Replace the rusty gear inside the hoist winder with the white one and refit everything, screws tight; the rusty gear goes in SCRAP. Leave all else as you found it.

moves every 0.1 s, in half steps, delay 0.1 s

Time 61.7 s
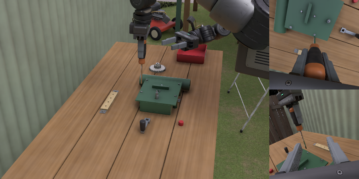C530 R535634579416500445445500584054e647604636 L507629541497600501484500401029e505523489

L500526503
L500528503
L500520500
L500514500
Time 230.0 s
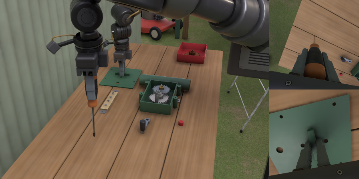C530 R486680602500600500524500597012e538577610 L474612437500600500503500600029e503527386

hold
R500488500
R500474500
R500462500
R500454500
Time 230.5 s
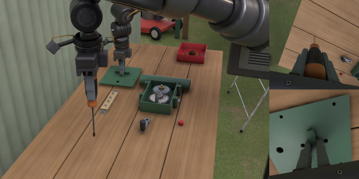C530 R486677602500600500524500597012e538575610 L474612438500600500503500600029e503527386

R500432500
R501410497e508430516
R509398488
R519400474
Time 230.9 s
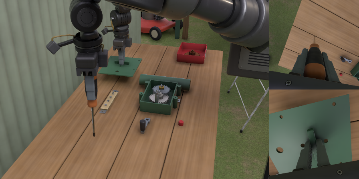C530 R486663602500600500524500597011e539565614 L474612438500600500503500600029e503528386

R538424448
R558458427
R567482414
R569492410
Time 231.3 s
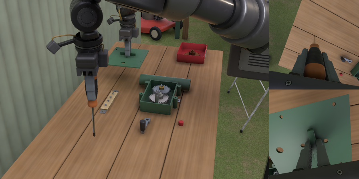C530 R496649590500600500524500597011e543554618 L474612437500600500503500600029e504528386

R568496409
R568498409499502498500
R570498408e480500475
R571500409e474500462
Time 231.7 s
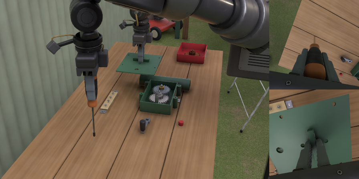C530 R510649571500600500525500597011e542554617 L474612437500600500503500600029e503528386

R568502409e470502455
R567508414
R551520431
R538536451
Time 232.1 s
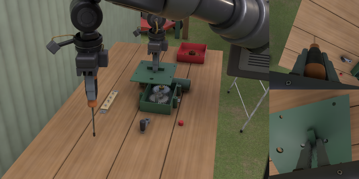C530 R522650555500600500525500597011e536555607 L474612437500600500503500600029e503528386

R520538476
R507530493
R501524502
R501522502
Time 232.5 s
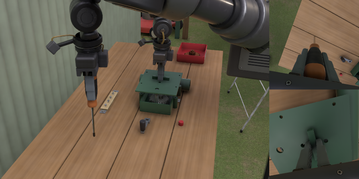C530 R527658548500600500525500597011e532562602 L474612437500600500503500600029e503528386

R500518500
R501514497
R502510499
R500508500
